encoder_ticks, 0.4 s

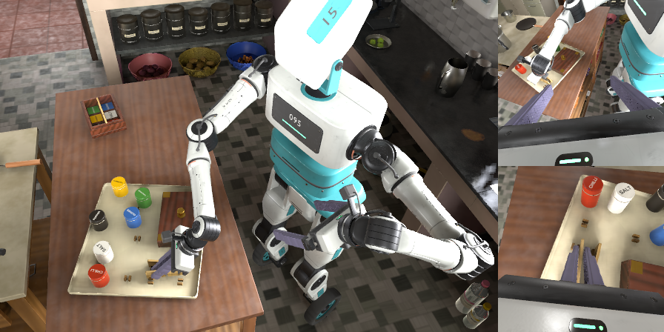R joints 76 -7 -95 53 -137 83 99, 638 -19 33, 52 -31 -79, -51 -86 0, 12. L joints 42 79 -12 115 -45 89 -45, 340 234 337, 3 -76 -65, -100 -3 0, 128. Torso joints 394. Base. Camera 819 601 1164, -44 -52 -74, -79 62 3
2908,1974,965,2655,484,2988,3169,12,2531,2950,1917,3351,1541,3066,1532,128,394,0,0,2048

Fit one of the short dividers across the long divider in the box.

2915,1977,969,2665,488,2996,3168,0,2530,2950,1917,3351,1541,3065,1532,128,394,0,0,2048
